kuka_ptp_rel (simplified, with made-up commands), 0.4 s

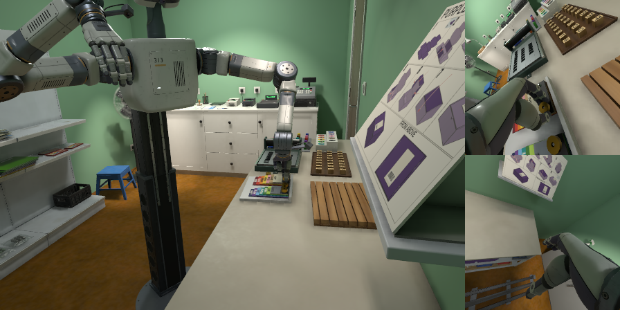R joints 73 72 -37 124 -101 99 -136, 457 -325 524, 0 0 -100, 100 0 0, 96, tips 15 -12 123, 21 106 124, 4 106 125, -13 107 122, -28 104 102. L joints 75 45 -126 90 -100 81 6, 392 371 53, 0 1 -100, 68 -73 0, 18, tips 16 -30 124, 24 -62 125, 6 -64 125, -10 -43 56, -22 -41 51. Torso joints 915. Base. Camera 1233 -605 559, -74 60 -29, 64 77 -5

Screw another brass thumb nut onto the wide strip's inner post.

L: PTP_REL {A1 -5.17, A2 4.90, A3 11.31, A4 -12.30, A5 24.09, A6 -0.76, A7 19.44}
L: GRIP(22.7)
L: SET_thumb({thumb_x 1.1, thumb_y 15.8, thumb_z 4.3})
L: SET_index({index_x 1.4, index_y -6.8, index_z 1.2})
L: SET_middle({middle_x 1.2, middle_y -10.1, middle_z 2.1})
